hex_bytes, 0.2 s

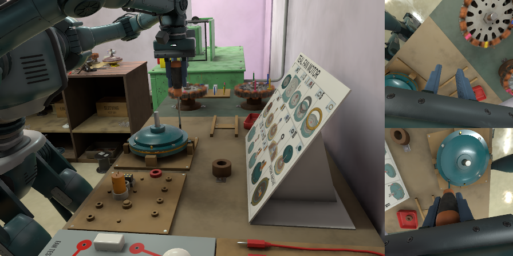R -53 196 867, 0 100 0, -100 0 8, 29. L -53 190 1114, 0 100 0, 89 0 46, 30. Base. Camera 386, -2 36 93, 100 5 0

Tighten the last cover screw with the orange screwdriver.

7F88057EE7F9808337FFF800800800800800800BB3800800800
